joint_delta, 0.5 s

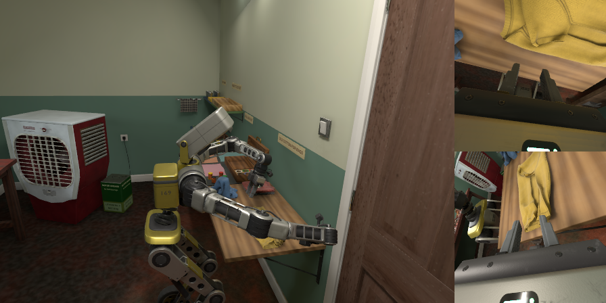R joints 83 48 -101 50 -26 101 -79, 468 -268 852, -35 82 -46, 86 8 -51, 34. L joints 99 25 -95 95 -63 94 -105, 373 64 891, -34 -1 -94, 9 -100 -2, 39. Torso joints 301. Base. Camera -30 -1246 1570, 19 93 -31, 98 -19 3

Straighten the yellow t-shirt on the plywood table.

R424537501520617421558500 B500500500
